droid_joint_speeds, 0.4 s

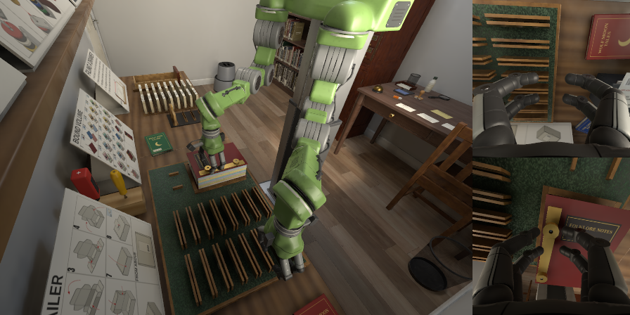R joints -41 12 74 15 44 -125 163, 470 140 118, 0 0 -100, 21 -98 0, 33, tips 18 -25 147, 18 24 147, -18 22 146, -18 -21 146. L joints 44 7 72 30 125 140 -8, 437 546 142, 0 1 -100, -1 100 1, 36, tips 18 27 131, 18 -26 131, -18 -26 130, -18 26 131. Torso joints 723. Base. Camera 655 717 695, -33 -67 -66, -91 40 5

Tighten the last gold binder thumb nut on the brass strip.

[0.04, -0.02, -0.13, 0.23, 0.09, -0.15, -1.32, 0.74, 0.000, 0.000, 0.000, 0.000, 0.000, 0.000, 0.000, 0.000, 0.000, 0.000, 0.000, 0.000, 0.00, -0.01, 0.05, -0.07, 0.04, -0.05, 0.04, 0.71, 0.000, 0.000, 0.000, 0.000, 0.000, 0.000, 0.000, 0.000, 0.000, 0.000, 0.000, 0.000, 0.001, 0.000, 0.000, 0.000]
